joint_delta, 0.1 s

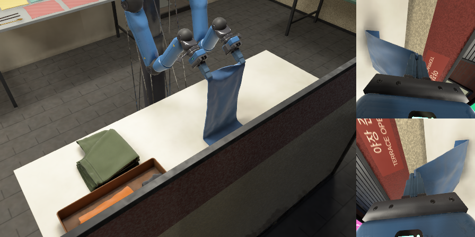R joints -18 13 134 -15 -94 -80, 566 -117 393, 82 0 -58, -58 0 -82, 3. L joints -20 13 133 -16 -93 -79, 570 106 386, 81 0 -58, 58 -1 81, 6. Torso joints 756. Base. Camera 1419 -946 1246, -57 44 -69, 61 79 0

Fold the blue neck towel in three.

R489464525496478508499 L490466523499478510501 B500500500
